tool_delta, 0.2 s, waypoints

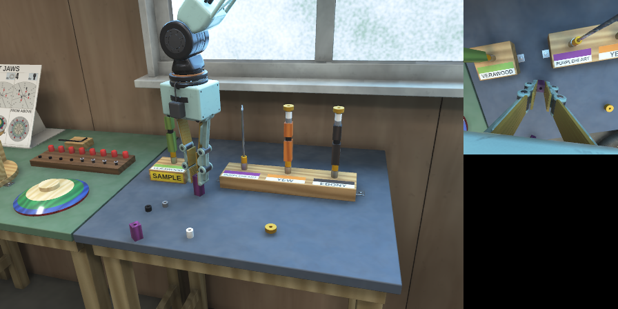R -109 455 910, 0 100 0, 83 0 -56, 19. Base. Camera 515, -2 41 91, 100 5 0

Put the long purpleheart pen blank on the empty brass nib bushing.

R500500500500500500492 B500500500
